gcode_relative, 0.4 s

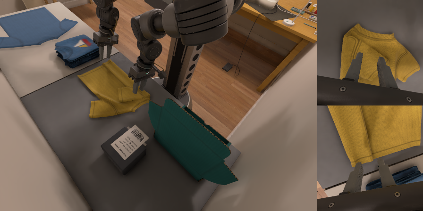R 455 -72 62, 26 2 -96, 96 8 26, 30. L 446 211 66, 26 3 -97, 96 7 26, 30. Base. Camera 718 593 625, -43 -38 -82, -77 64 10

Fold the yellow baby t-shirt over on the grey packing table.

T1 G91 G1 X45.3 Y2.2 Z5.3 A-0.2 B4.2 C0.0 S27.3
T2 G91 G1 X63.2 Y-15.0 Z8.5 A-0.1 B4.1 C0.0 S30.3
